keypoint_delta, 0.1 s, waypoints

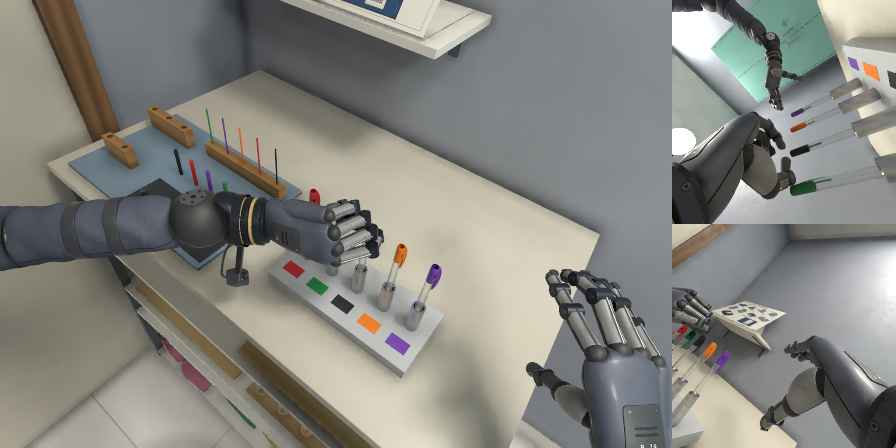R 258 372 215, -7 43 90, -3 -90 42, 96, tips 15 -12 123, 21 106 124, 4 106 125, -13 107 122, -28 104 102. L 80 372 362, 86 2 52, -51 20 84, 5, tips 17 -31 106, 18 -59 108, 6 -43 72, -10 -40 64, -22 -39 58. Base. Camera 553, 6 72 69, 100 -8 0

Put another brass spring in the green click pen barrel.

R499500500501499502500498501t500500500i500500500r500500500l500500500 L500500500502499496497501504t500499500i499497500m500500501r500500502l500500501 B500500500
